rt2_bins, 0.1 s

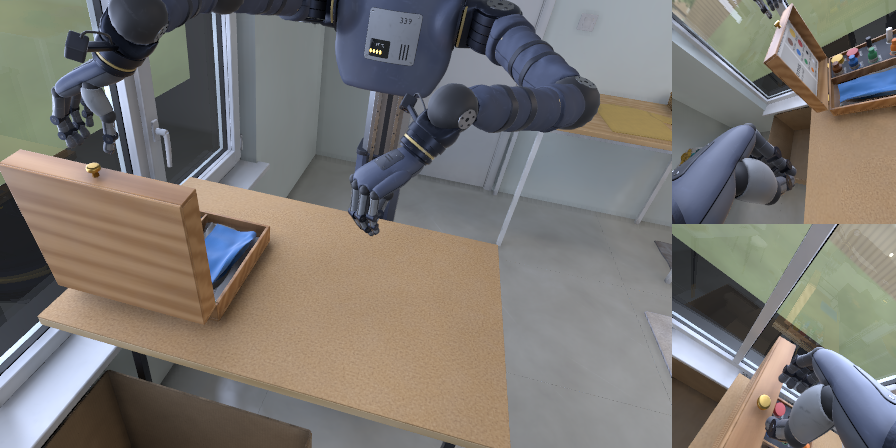R 721 -370 1226, 5 1 -100, 1 -100 -1, 46, tips 15 16 124, 21 77 126, 4 77 126, -12 78 121, -28 80 109. L 635 70 1137, 3 2 -100, -55 83 0, 0, tips 14 -40 124, 22 -49 125, 4 -49 125, -13 -51 122, -28 -53 109. Base. Camera 1262 139 1569, -80 -16 -58, -26 96 9

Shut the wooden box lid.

0 128 127 128 128 128 128 134 128 128 128 128 128 128 128 128 128 128 128 128 128 128 128 128 128 128 128 128 128 255 128 128 128 128 128 128 128 128 128 128 128 128 128 128 128 128 128 128
